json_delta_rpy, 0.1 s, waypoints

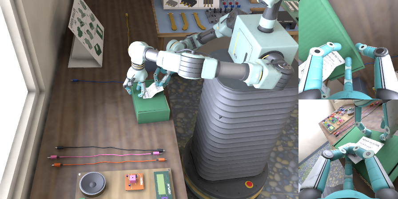R 465 -24 915, 47 84 -28, 39 -48 -78, 0, tips 0 -5 146, 6 3 146, -7 5 146. L 584 -17 888, 5 0 -100, 100 4 5, 38, tips 0 27 147, 24 -14 146, -23 -14 146. Base. Camera 720 1084 1892, -13 -71 -69, -99 15 3

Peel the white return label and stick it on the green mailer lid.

{"right": {"position": {"x": 9.9, "y": -1.5, "z": 15.0}, "rotation": {"roll": 0.0, "pitch": 3.1, "yaw": 0.0}, "grip": 0.06, "thumb": {"thumb_x": 0.0, "thumb_y": 16.1, "thumb_z": -9.5}, "index": {"index_x": -19.3, "index_y": -10.9, "index_z": -13.7}, "middle": {"middle_x": 18.6, "middle_y": -12.1, "middle_z": -13.9}}, "left": {"position": {"x": 0.0, "y": 0.0, "z": -10.0}, "rotation": {"roll": 0.5, "pitch": 0.3, "yaw": -0.4}, "grip": 0.38, "thumb": {"thumb_x": 0.0, "thumb_y": -0.1, "thumb_z": 0.0}, "index": {"index_x": 9.5, "index_y": -6.4, "index_z": 3.2}, "middle": {"middle_x": -10.6, "middle_y": -2.3, "middle_z": 3.1}}, "base": {"forward": 0.1, "left": -0.2, "turn_left": 0.0}}
